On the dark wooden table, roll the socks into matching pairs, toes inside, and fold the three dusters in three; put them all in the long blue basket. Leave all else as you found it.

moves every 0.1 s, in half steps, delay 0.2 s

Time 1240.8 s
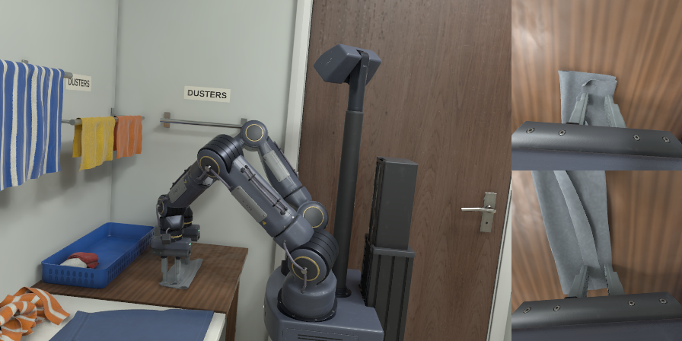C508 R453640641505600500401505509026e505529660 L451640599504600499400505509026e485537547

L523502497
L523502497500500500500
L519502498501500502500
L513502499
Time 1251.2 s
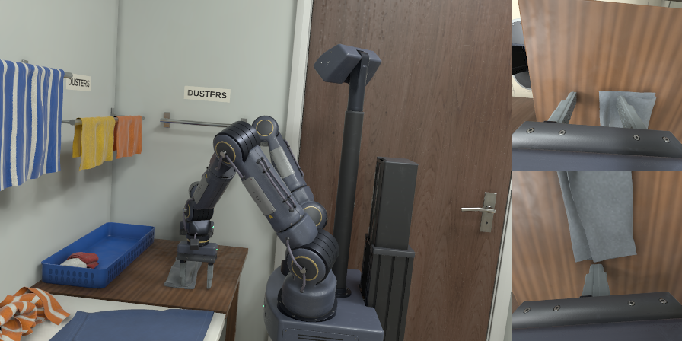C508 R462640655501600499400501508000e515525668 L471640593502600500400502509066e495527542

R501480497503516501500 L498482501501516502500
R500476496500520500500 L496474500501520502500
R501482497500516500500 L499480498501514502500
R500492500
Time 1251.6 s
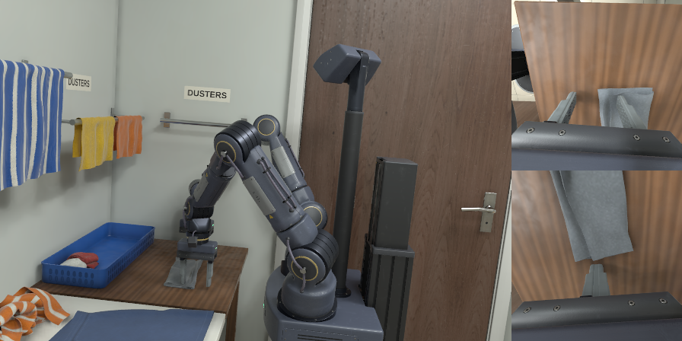C508 R462636654500600500402500518000e517523667 L470637593501600500402501519066e496526541

hold
hold
R500496496500512500540 L497494499501514502480
R499492494500526500540 L493492499501528502500
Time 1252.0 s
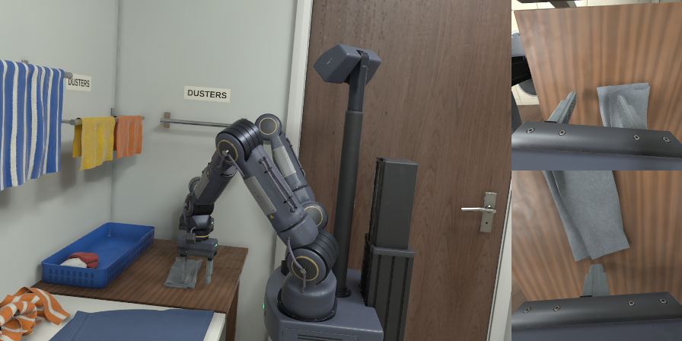C508 R461635654500600500402500522000e517523666 L470636593501600500402501521066e497526540

R499492492500534500540 L490492498501534502500
R499496492497538499540 L491496499501536502500
R498498490497538499532 L491496499503538501500
R498498490499538498500 L490498498503538501500
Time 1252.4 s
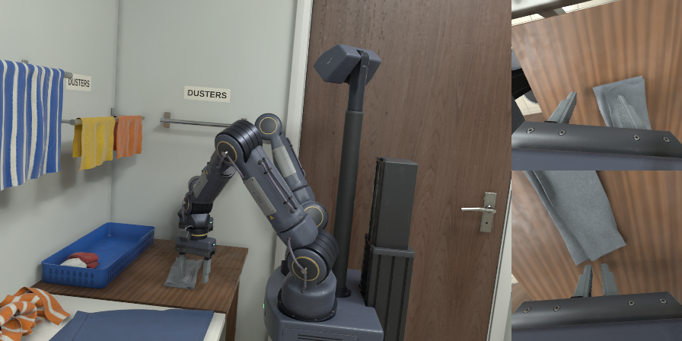C508 R461634653500600500408500539021e517522665 L468635593500600501408500539058e496526539

R496496491500536500500 L488498498501538502500
R497496493500536500500 L489498500501536502500
R497496493497538499500e495498483 L491496499501536502500e486512487
R499498492497536499500 L491496499501536502500
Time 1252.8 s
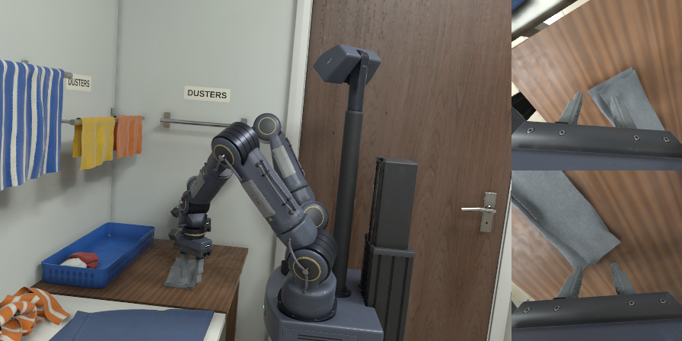C508 R460634652501600499421501562046e516522663 L466635592500600502422499562046e495528536

R498498490499536498500 L491498499501536502500
R498498490499538498500 L491498499503538501500
R498496490499538498500 L490498498503538501500
R499496492498536501500 L490498498501536502500
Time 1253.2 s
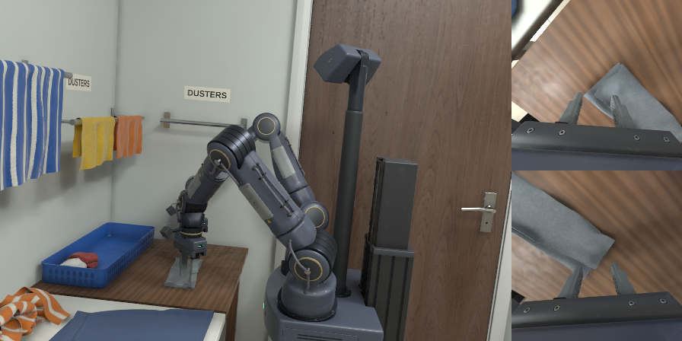C508 R459634650502600498440503580046e516522660 L464634593499600502440497580046e492530534

R499496492498536501500 L491496499501536502500
R499498492499536498500 L491496499500536500500
R496498491499536498500 L491498499501536502500
R496500491497536499500 L489502500503536501500
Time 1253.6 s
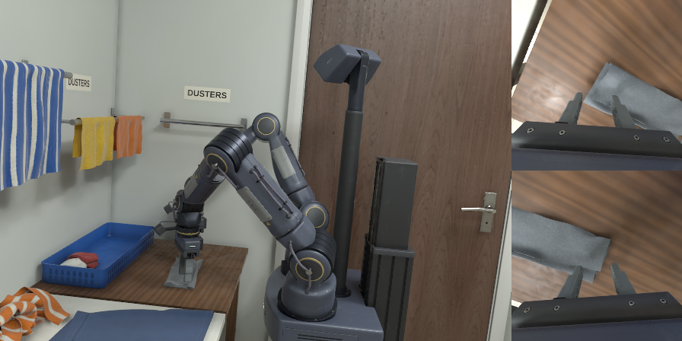C508 R459633648501600496466504594046e515521657 L461634592499600504466496594046e490532531

R499506492497536499500 L491506499503536501500
R501512491497536499500 L489512500503536501500e479524487
R501512493498526501500 L491512499503528501500
R502508495498518501500 L496508500502518499500
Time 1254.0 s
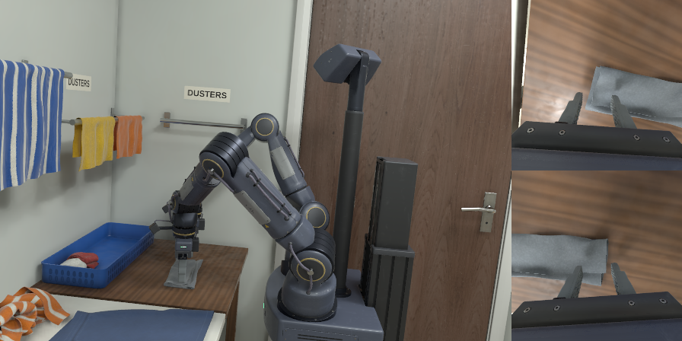C508 R458634647501600494488506599046e514521655 L459635592500600505488495599046e489534530

R501502497500510500500 L500502500500508500500
R502500499500504500500
hold
hold
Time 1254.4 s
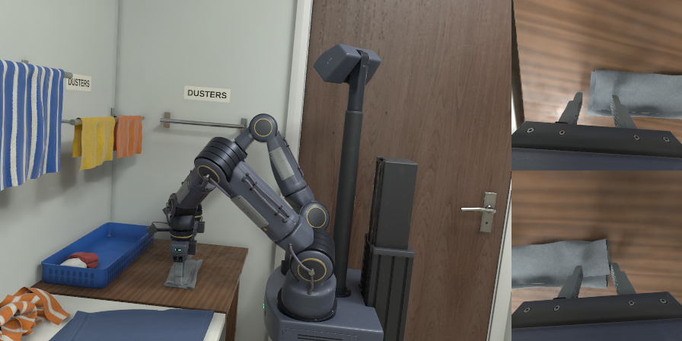C508 R458636646501600494500506600046e513522654 L458636593501600506500494600046e486537528

R502502499 L501502502
R500506500 L501506502503500501500
R501512502 L502510504
R499512503498500501500 L502512504
R501512502 L501510506
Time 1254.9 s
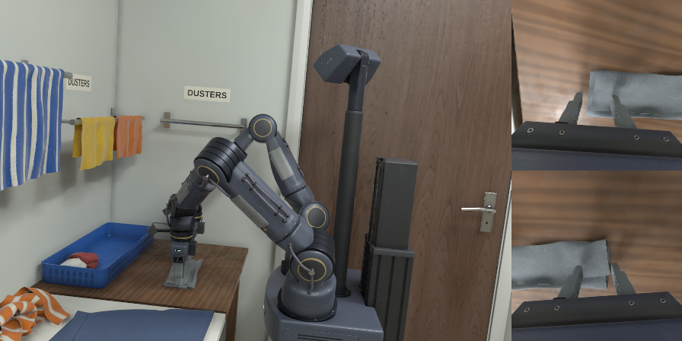C508 R458637646500600493500507600046e513522654 L458637593500600507500493600046e486537529

R499510503 L502508504
L501504502
hold
hold
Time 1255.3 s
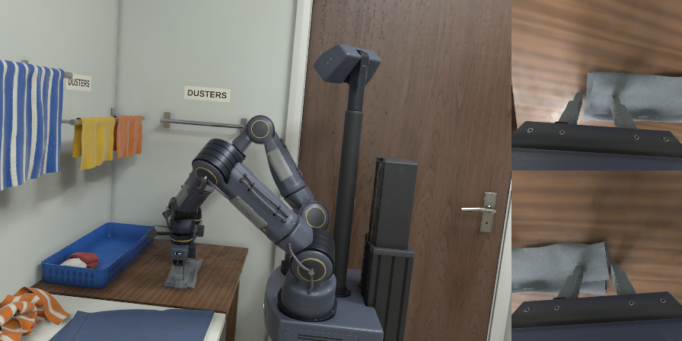C508 R457640646500600493500507600046e511523654 L458640594500600507500493600046e485538530

hold
R502500499 L502500499
R502502499 L502502499
R502504499 L502504499
R502504499 L503506501
R502506499 L503506501
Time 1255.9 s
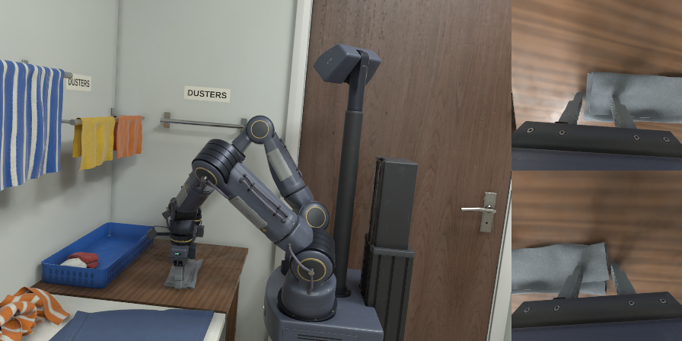C508 R457640646500600493500507600046e510524654 L458640594500600507500493600046e484539530

R502506499 L503504501
R502506499 L503506501
hold
L502504499
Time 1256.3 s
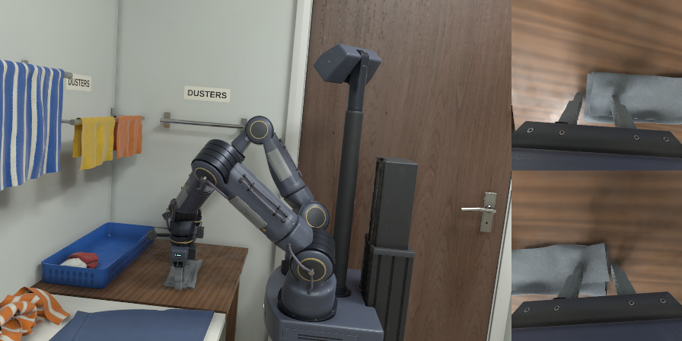C508 R457641646500600493500507600046e510524654 L458641594500600507500493600046e484539530

R502504499
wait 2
R502504499500498500500
R502506499503498501500 L502504499500500500500
L502506499498500501500
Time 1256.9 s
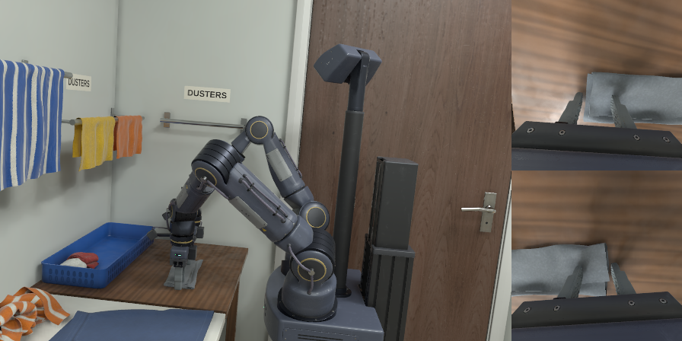C508 R457641646500600493500507600046e510524654 L458641594500600506500494600046e484539530

R503504501
L502504499
hold
R502504499500500500500
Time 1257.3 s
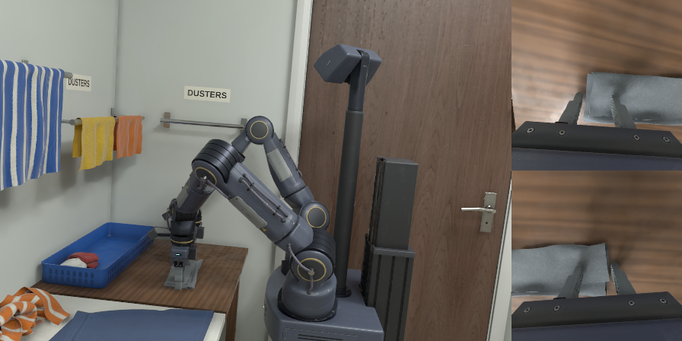C508 R457641646500600495500505600046e510524653 L458641594500600505500495600046e484539531

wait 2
R502504499500500500460 L502504499500500500460
R502504499500500500460 L503504501500500500460
R502504495500500500460 L502504504500500500460
R502504490498500501460 L502504510
R503506488500500500500 L502504514502500499462
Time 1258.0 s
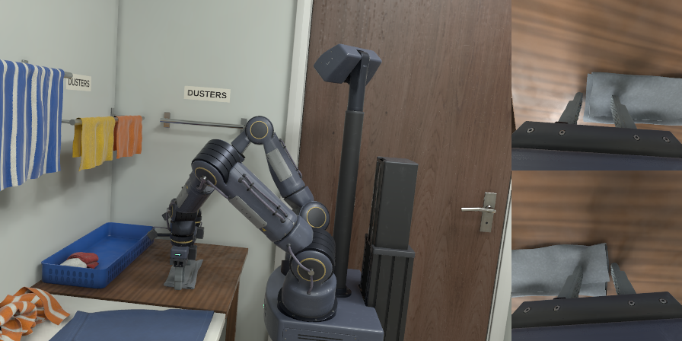C508 R457641646500600495500505600033e510524653 L458641594500600505500495600046e484539531

R503506488 L502504514500500500500
R503504486 L503504512
R502504484 L503504512
R503504486 L505506511
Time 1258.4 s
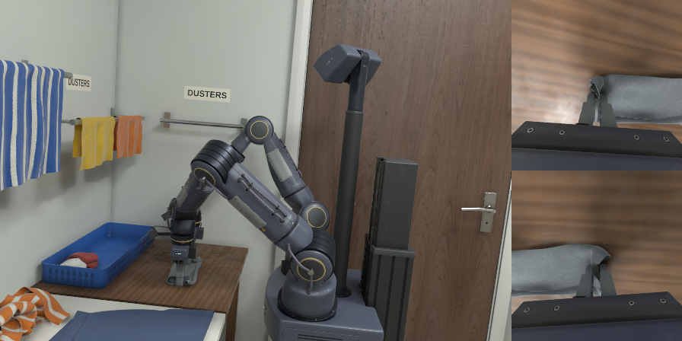C508 R457641644500600494500506600010e510524652 L458641597500600506500494600008e483539533

L503504507
L503504503
hold
hold
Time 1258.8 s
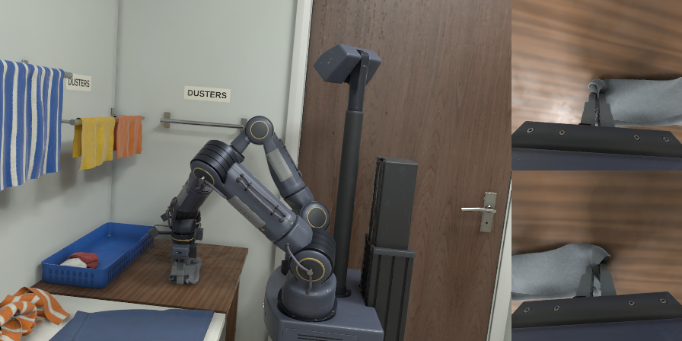C508 R457641642500600495500505600010e510524651 L458640599500600506500494600004e483540535

hold
R504500498 L504500498
R504496498 L502496499
R502488499498500501500 L502490499502500499500
R501480502 L500482500
R501476502497500499500 L500476500504500500500
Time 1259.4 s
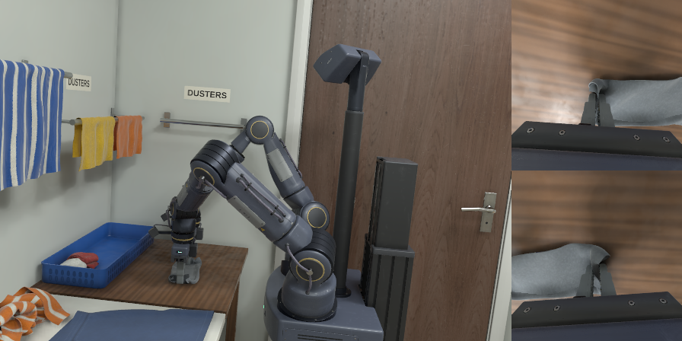C508 R457640642500600494500506600009e510523651 L458640599500600506500494600004e483539534

R501474502 L500474500504500500500
R501474502497500499500 L499474498504500500500
R501474502 L499474498504500500500
R499474503498500501500 L499474498
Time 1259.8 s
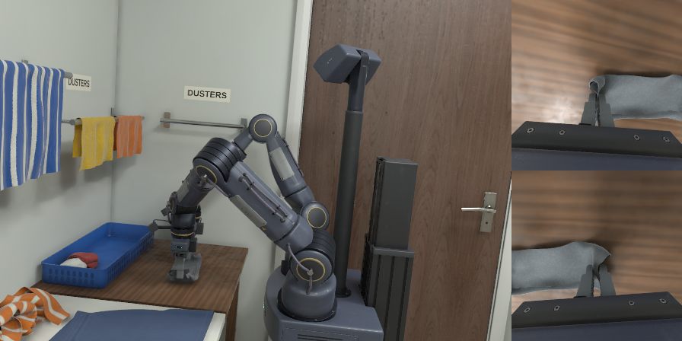C508 R457635642500600493500507600009e513522653 L457635599500600509500491600004e485537532

R501476502498500501500 L500478500502500499500
R501482502 L500484500502500499500
R501488502 L500488500
L500494500503500501500
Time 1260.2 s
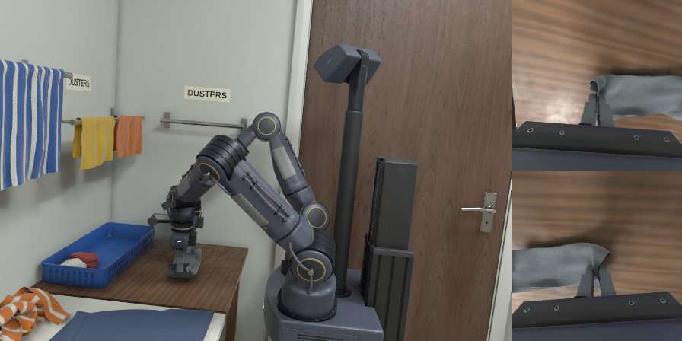C508 R457630643500600491500509600009e516520654 L457630599500599511500489599004e487536530

hold
hold
L502498499
hold
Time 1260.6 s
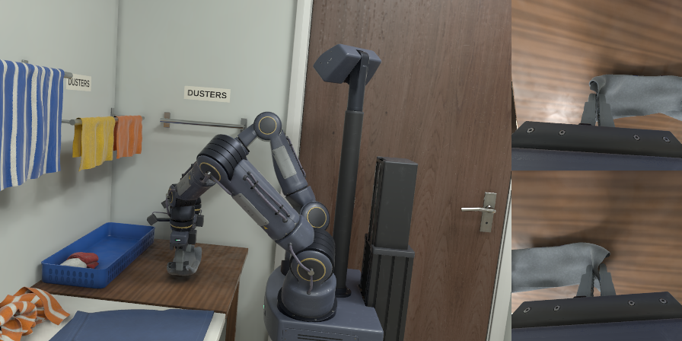C508 R457630643500600491500509600009e516520654 L457630599500599512500488599004e487536529

R500498500
R497494503 L497496503
R491488510500502504500 L489488511502500504500
R480480519499502509500 L478480520501500508500
R472472527500502511500 L470472526503500512500
R468468531501504513500 L463468531503500512500
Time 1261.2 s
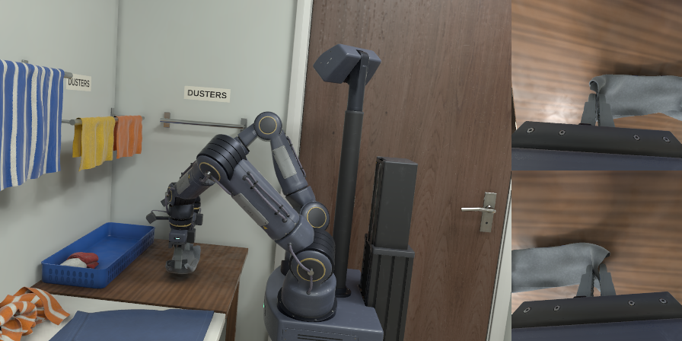C508 R455628644498600491500509600009e517520655 L455628600499599513500487599004e487536530

R466464532501504513500 L461464532505502513500
R466466532501504513500 L461466532505502513500
R463466535499504513500 L460466533506500515500e494506516
R463472535500504515500 L458472535504500514500e491508519
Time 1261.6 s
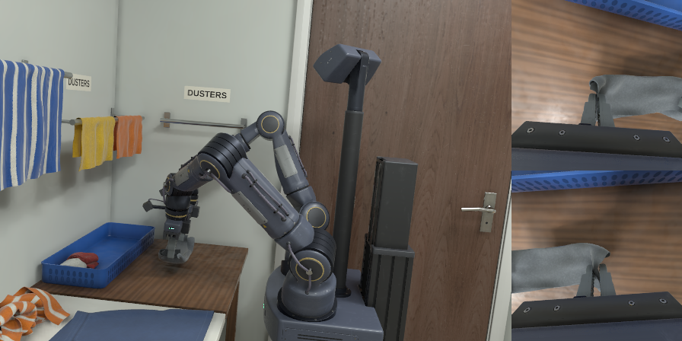C508 R447621651489599492502509600009e519519658 L446621608489598516503484599004e487535534

R459476537502504514500 L455476537506500515500e488510523
R456484539504504516500 L452484540508500514500e485512526
R454490539503504516500 L448490542509498516500e485516526
R453492542503504516500 L448494542509498516500
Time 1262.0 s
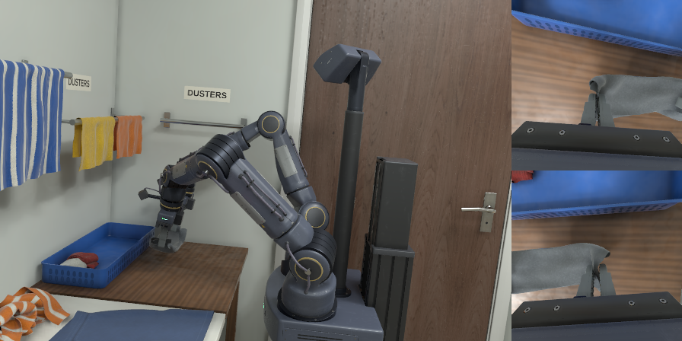C508 R440617658480598493504508600009e520519660 L438617614481596519504481598004e486536537

R451494543503504516500 L447494544509498516500
R451494543504504516500 L446494542509500516500
R451494543503504516500 L445494543509500516500
R451492543503504516500 L446492541509498516500
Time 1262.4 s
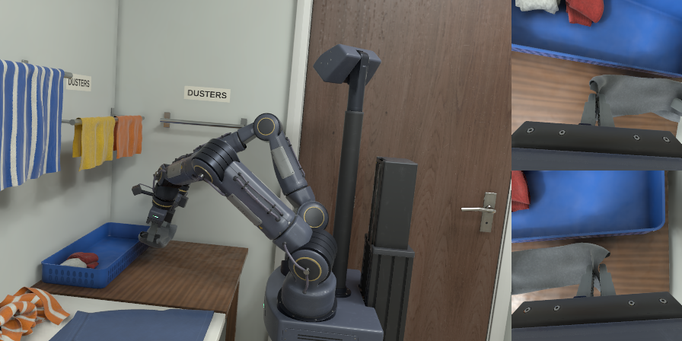C508 R429616668468595496506507600009e516522662 L426616624470592525506476597004e482540545

R450494541503504516500 L447494540509498516500
R450496535504504514500 L448496535508500514500
R447500529504502514500 L445500530507500512500
R447504523503502512500 L444504522505498511500
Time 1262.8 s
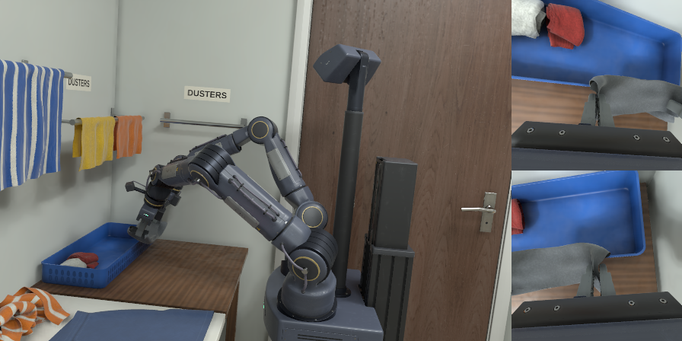C508 R419615676459591498508506599009e513525664 L416615632462588529507471595004e480543550

R446508516502502510500 L444508515504498509500
R445508513503500507500 L443508514503498507500
R442510512503500507500 L443510514503498507500
R445510513501500508500 L447510514501496508500
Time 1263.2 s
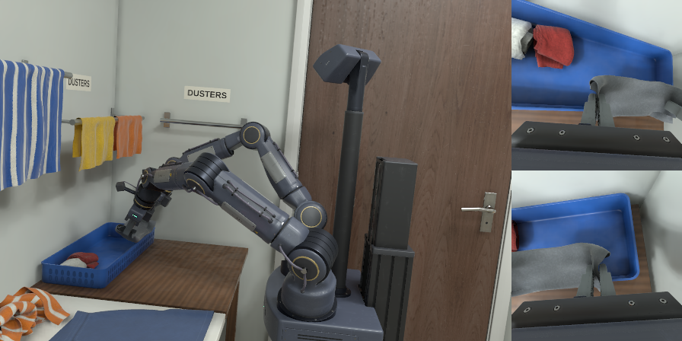C508 R406617681452588500509505600009e504531666 L402616637455584532508469595004e476552557

R446510512501500508500 L446510512501496508500
R451512512502500506500 L450512510502498506500
R457516507502500506500 L457518507502500506500
R467522505 L469522504
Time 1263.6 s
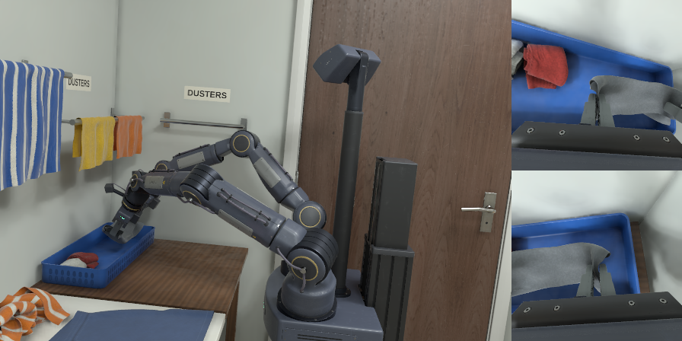C508 R396619684449586501508504600009e499537667 L393619640451582531508468595004e474558563

R477526501 L477526501
R482528499 L482528499
R485530500 L484532498
R485530500 L487530499
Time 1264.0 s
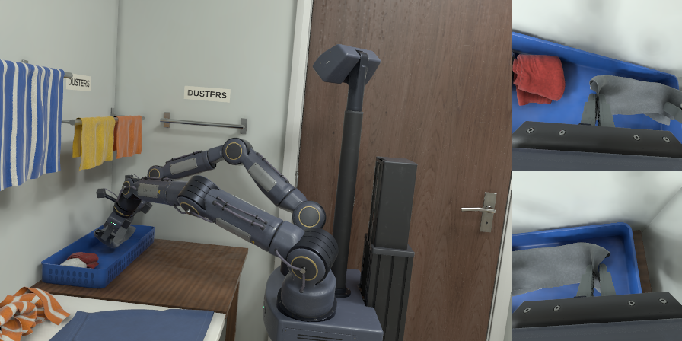C508 R390624685447585501508504600009e493544667 L386624641450580532509468594004e472566567

R488528498 L489528500
R493524499 L493526499
R497522499 L497522497
R497520499499500498500 L499522498501500497500
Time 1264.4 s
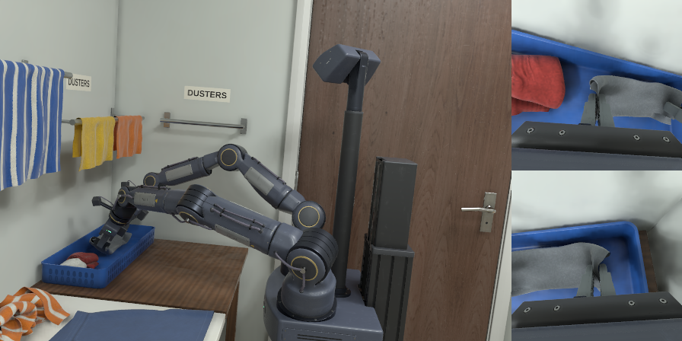C508 R387631685447585501508504600009e489550667 L383630641450580532509468594004e471573570

R499518498 L499518498
R502512499 L502514499
R502506499 L501504497
hold
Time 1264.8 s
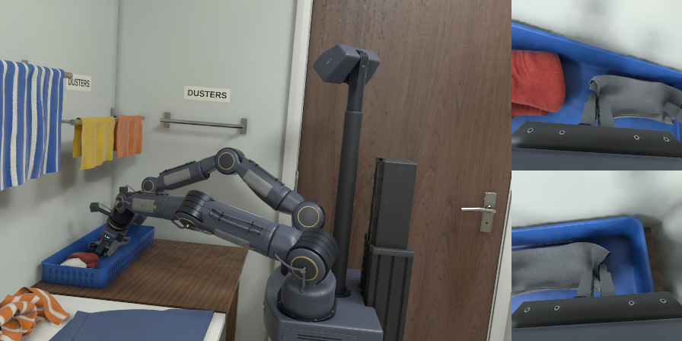C508 R386635685448585501508504600009e487553668 L382635641451581532508467594004e470578572

R501500497
hold
R503498497502500499500
hold
hold
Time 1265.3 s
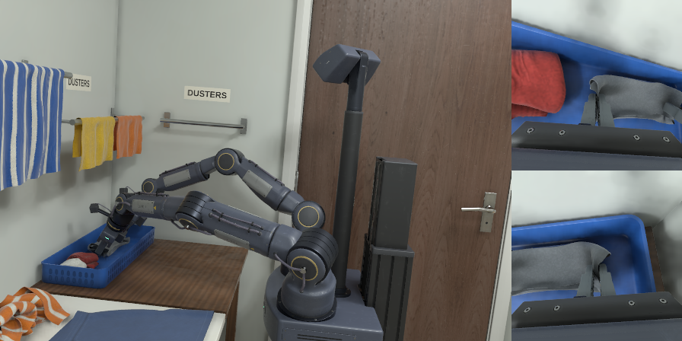C508 R386636685448585501508504600009e487554668 L382635641451581532508467594004e470578572

hold
hold
L505498496
hold
R502496499 L503498497500500500500
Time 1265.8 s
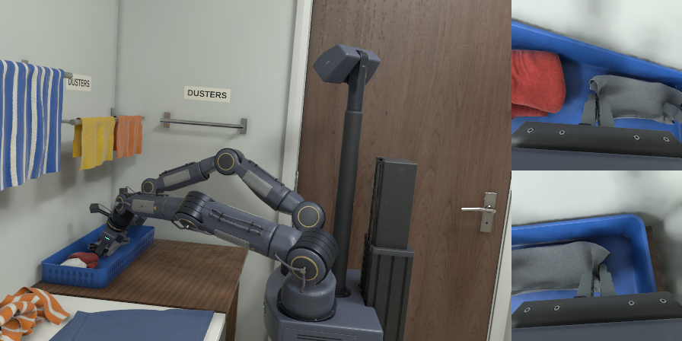C508 R386636685448586501508503600009e487554667 L382635641451581532508467594004e470578572

hold
hold
hold
R499502498499502498500 L501502497497500499500
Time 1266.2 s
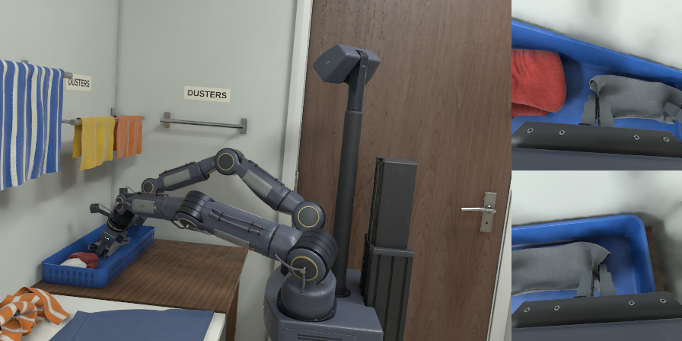C508 R386636685448586501508503600009e487554668 L382636641451581532508468594004e470577572

R499506498 L500508496497502497500
R499506498 L501508497
hold
hold
hold
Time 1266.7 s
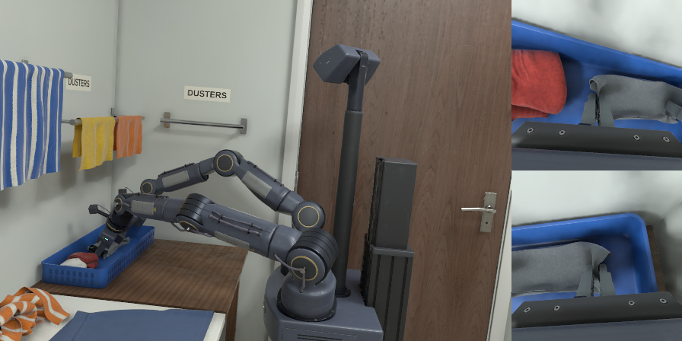C508 R386637685449586501509504600009e486555667 L382637641453582531509469595004e471580573

hold
R502498506499500498529 L503500492500500500534
R503498512 L503500486
R504498516 L500500480
R504498514 L500498480
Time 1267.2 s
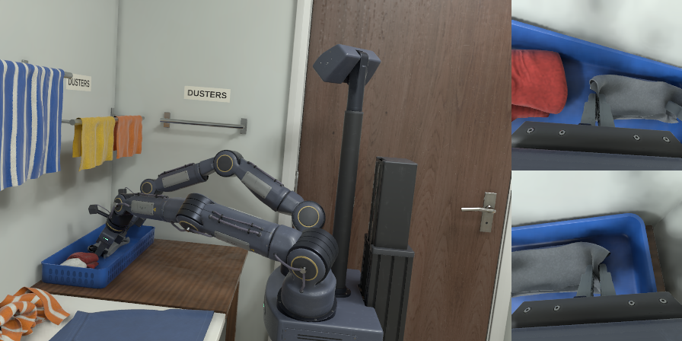C508 R386637686450587501509504599009e486556668 L382637640453582531509469595004e470579572

hold
L502496495
hold
hold
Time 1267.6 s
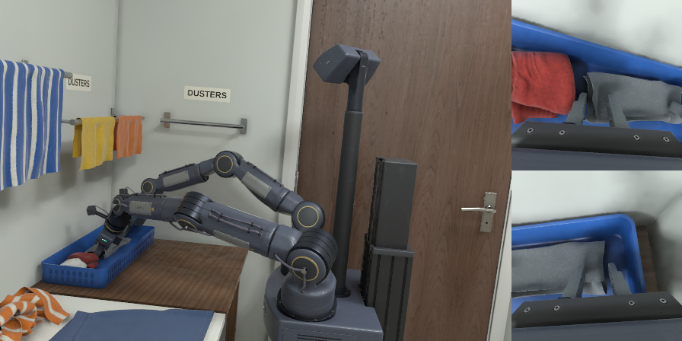C508 R386637688450587501509504599038e486556669 L382637638453582531508469595038e470578570

hold
hold
hold
R503496497
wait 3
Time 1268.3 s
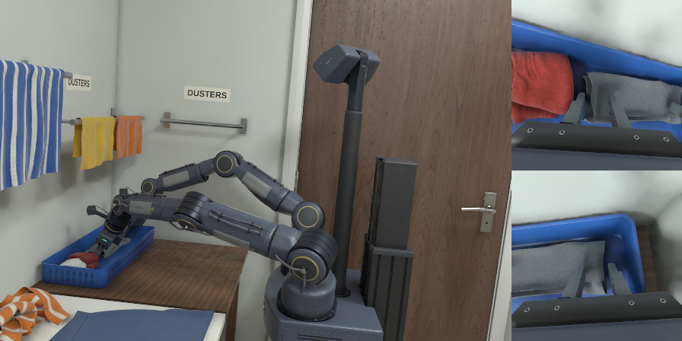C508 R386637688450587501509504599038e486556669 L381637638453582531508469595038e470578570

R502496499 L503496497
R504494498 L505494496e496506495
R506488499 L507488495
R510484498503498501500 L511486495
R513480499 L513482495
R513478499 L515480494
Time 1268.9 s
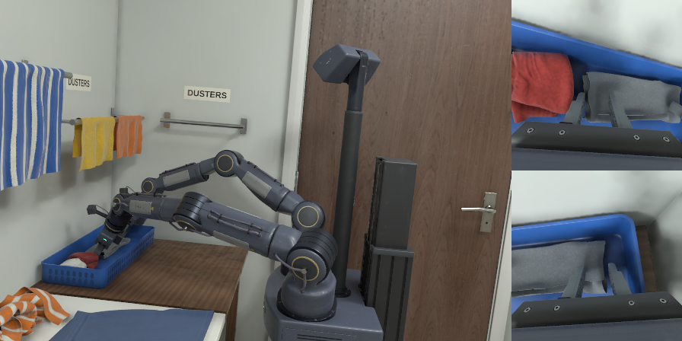C508 R386636688450587501509504599038e487554669 L382635637453582531509469595038e469576568

R514476498 L514474492498500501500
R519472498499500498500 L518472492497500499500
R523470499 L523470492
R523468499 L525470492499500498500
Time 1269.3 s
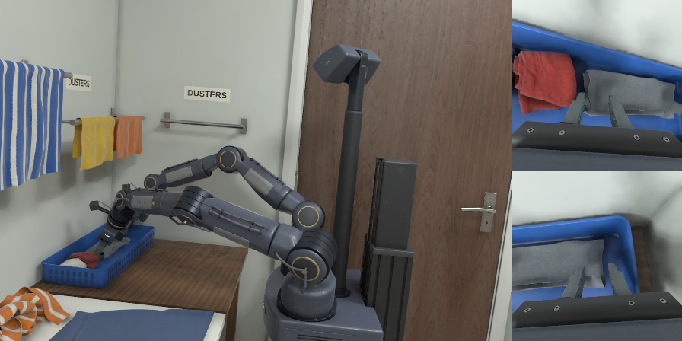C508 R389632688450586501508503600038e490550669 L384631636452583531509470595038e470571565

R525470498 L525470492
R523472499501500497500 L523472492499500498500
R517480499 L517480495
R510488498 L511488495
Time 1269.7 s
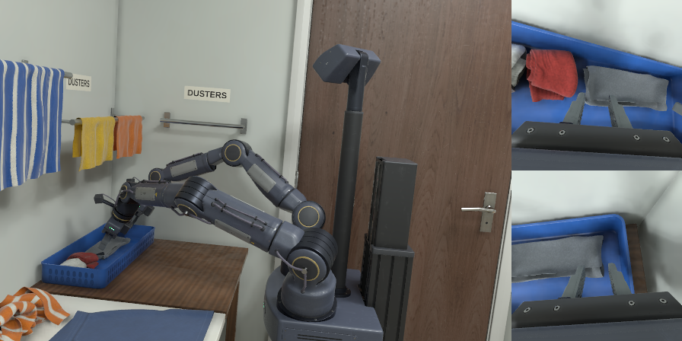C508 R394626688450587501508503600038e494544669 L389626635453583530508470595038e471564562

L506494498
hold
hold
R504494498498502501506 L504496498496502502506
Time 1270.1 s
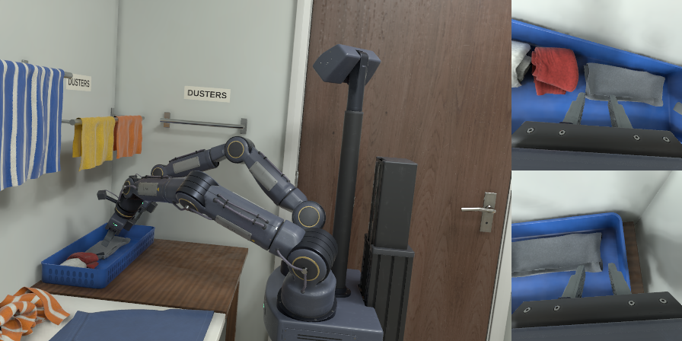C508 R395624689451587502509503600038e495543669 L390624635454584530508471595038e472562561

R506490498498504501500 L506492499493504503500
R510484498496508502500 L511486500488508507500
R512480497495512504500 L514482498484510509500
R513476499493516505500 L519478498479512511500
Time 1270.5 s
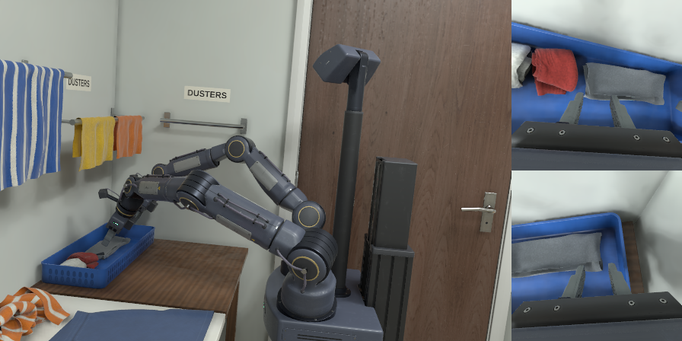C508 R396623688451587502510504599043e495542669 L391623635453584528510474596044e472562562

R514474498495518504500 L520474500477512512500
R514472498496520506500 L518476501476514515500
R514474498496520506500 L517474499478514514500
R514474498494520507500 L519476498476514515500
